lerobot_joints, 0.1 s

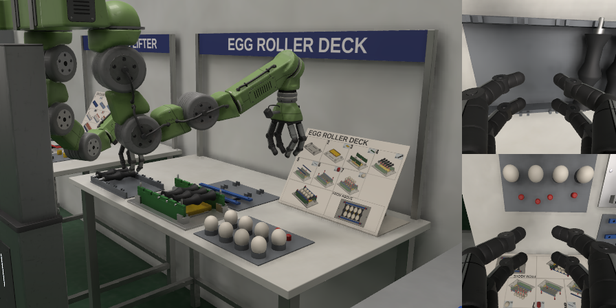R joints 17 14 80 24 106 163 0, 555 -338 1111, 0 0 -100, 0 100 0, 30, tips 18 -23 146, 18 23 147, -18 23 147, -18 -23 147. L joints 23 -5 42 79 114 147 2, 457 386 938, 1 13 -99, 4 99 13, 34, tips 18 25 146, 18 -25 146, -18 -25 146, -18 25 146. Torso joints 782. Base. Camera -535 -1260 1434, 67 71 -23, 73 -68 0
{"right_j1.pos": 16.6, "right_j2.pos": 14.2, "right_j3.pos": 79.6, "right_j4.pos": 24.2, "right_j5.pos": 106.3, "right_j6.pos": 163.5, "right_j7.pos": -0.3, "right_grip.pos": 24, "right_thumb_x.pos": 18.4, "right_thumb_y.pos": -23.0, "right_thumb_z.pos": 146.3, "right_index_x.pos": 18.4, "right_index_y.pos": 23.4, "right_index_z.pos": 146.7, "right_middle_x.pos": -18.4, "right_middle_y.pos": 23.4, "right_middle_z.pos": 146.7, "right_ring_x.pos": -18.4, "right_ring_y.pos": -23.4, "right_ring_z.pos": 146.7, "left_j1.pos": 22.9, "left_j2.pos": -5.4, "left_j3.pos": 42.3, "left_j4.pos": 78.9, "left_j5.pos": 113.5, "left_j6.pos": 147.1, "left_j7.pos": 2.5, "left_grip.pos": 27, "left_thumb_x.pos": 18.1, "left_thumb_y.pos": 24.6, "left_thumb_z.pos": 146.1, "left_index_x.pos": 18.4, "left_index_y.pos": -25.2, "left_index_z.pos": 146.4, "left_middle_x.pos": -18.4, "left_middle_y.pos": -24.8, "left_middle_z.pos": 146.2, "left_ring_x.pos": -18.4, "left_ring_y.pos": 24.7, "left_ring_z.pos": 146.1, "t1.pos": 782.5, "forward.pos": 0.0, "left.pos": 0.0, "turn_left.pos": 0.0}

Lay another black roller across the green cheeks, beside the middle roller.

{"right_j1.pos": 16.6, "right_j2.pos": 14.2, "right_j3.pos": 79.6, "right_j4.pos": 24.2, "right_j5.pos": 106.3, "right_j6.pos": 163.5, "right_j7.pos": -0.3, "right_grip.pos": 25, "right_thumb_x.pos": 18.4, "right_thumb_y.pos": -23.0, "right_thumb_z.pos": 146.0, "right_index_x.pos": 18.4, "right_index_y.pos": 23.9, "right_index_z.pos": 146.9, "right_middle_x.pos": -18.4, "right_middle_y.pos": 23.9, "right_middle_z.pos": 146.9, "right_ring_x.pos": -18.4, "right_ring_y.pos": -23.9, "right_ring_z.pos": 146.9, "left_j1.pos": 27.5, "left_j2.pos": -0.7, "left_j3.pos": 37.5, "left_j4.pos": 77.7, "left_j5.pos": 116.4, "left_j6.pos": 138.8, "left_j7.pos": 3.2, "left_grip.pos": 27, "left_thumb_x.pos": 18.0, "left_thumb_y.pos": 24.6, "left_thumb_z.pos": 146.0, "left_index_x.pos": 18.4, "left_index_y.pos": -24.7, "left_index_z.pos": 146.3, "left_middle_x.pos": -18.4, "left_middle_y.pos": -24.3, "left_middle_z.pos": 146.1, "left_ring_x.pos": -18.4, "left_ring_y.pos": 24.4, "left_ring_z.pos": 146.0, "t1.pos": 782.5, "forward.pos": 0.1, "left.pos": 0.2, "turn_left.pos": 0.0}
